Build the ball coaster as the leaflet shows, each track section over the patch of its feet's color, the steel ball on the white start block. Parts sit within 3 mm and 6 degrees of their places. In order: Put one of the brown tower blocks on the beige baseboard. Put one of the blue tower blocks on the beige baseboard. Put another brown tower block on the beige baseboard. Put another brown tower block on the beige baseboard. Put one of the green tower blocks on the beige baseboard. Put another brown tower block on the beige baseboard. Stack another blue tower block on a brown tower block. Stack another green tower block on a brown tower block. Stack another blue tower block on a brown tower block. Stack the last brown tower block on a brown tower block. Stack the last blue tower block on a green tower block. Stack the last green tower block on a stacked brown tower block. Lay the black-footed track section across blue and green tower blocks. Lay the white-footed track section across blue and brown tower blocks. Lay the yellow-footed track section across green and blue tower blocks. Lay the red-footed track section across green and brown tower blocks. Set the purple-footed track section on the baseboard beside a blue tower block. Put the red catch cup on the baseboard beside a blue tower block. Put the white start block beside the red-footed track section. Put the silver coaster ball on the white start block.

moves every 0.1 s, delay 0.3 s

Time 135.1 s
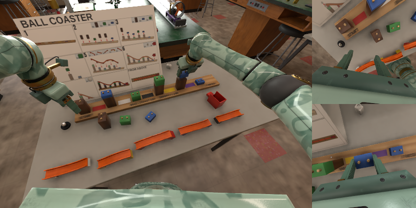C554 R538607382488593535595500531050e584556302 L420592314500600500590500455064e369542263 E501554

R500505499
R501506499
R500504500
R500502500
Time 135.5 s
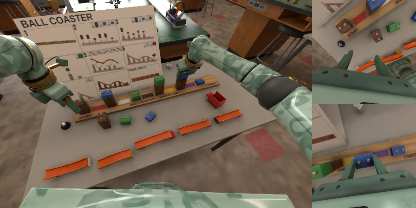C554 R538610382488593535595501530050e583557302 L420591314500600500590500455064e369542263 E501554

hold
hold
R500501499500499500514
hold
hold
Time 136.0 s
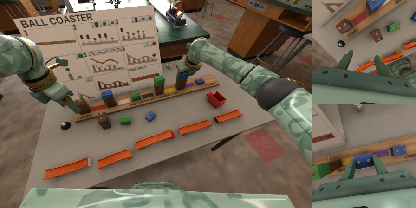C554 R538611382488593535595500530050e583558302 L420591314500600500590500455064e369542264 E501554

hold
hold
hold
R500492500 L502501500500503500500
R501483498 L505504501500506500500
